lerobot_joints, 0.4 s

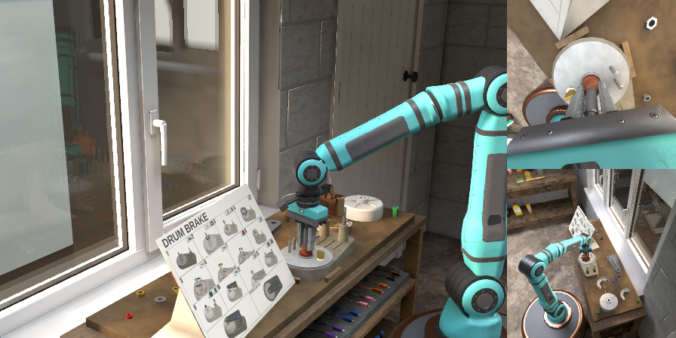R joints -41 -4 121 0 63 143, 447 335 804, 0 0 -100, 98 -20 0, 25. Base. Camera -383 1784 1564, 54 -78 -31, -82 -57 1
{"j1.pos": -40.9, "j2.pos": -4.4, "j3.pos": 121.3, "j4.pos": 0.1, "j5.pos": 62.9, "j6.pos": 142.6, "grip.pos": 23, "forward.pos": 0.0, "left.pos": 0.0, "turn_left.pos": 0.0}

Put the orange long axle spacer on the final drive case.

{"j1.pos": -40.9, "j2.pos": -4.4, "j3.pos": 121.3, "j4.pos": 0.1, "j5.pos": 62.9, "j6.pos": 142.6, "grip.pos": 36, "forward.pos": 0.0, "left.pos": 0.0, "turn_left.pos": 0.0}
